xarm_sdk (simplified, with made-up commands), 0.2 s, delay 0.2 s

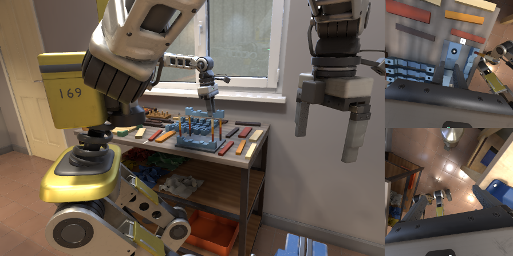R 398 -284 231, 0 0 -100, 0 -100 0, 110. L 364 308 137, 11 -9 -99, -63 -78 0, 21. Base. Camera 86 -614 402, 19 93 -33, 98 -21 -4
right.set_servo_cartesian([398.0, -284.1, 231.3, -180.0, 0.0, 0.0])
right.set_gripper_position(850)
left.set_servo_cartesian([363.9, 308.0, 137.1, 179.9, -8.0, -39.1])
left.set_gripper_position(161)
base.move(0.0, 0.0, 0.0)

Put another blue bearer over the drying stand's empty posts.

left.set_servo_cartesian([364.5, 308.5, 67.0, 179.9, -8.1, -39.1])
left.set_gripper_position(0)
base.move(-0.3, -0.1, 0.0)
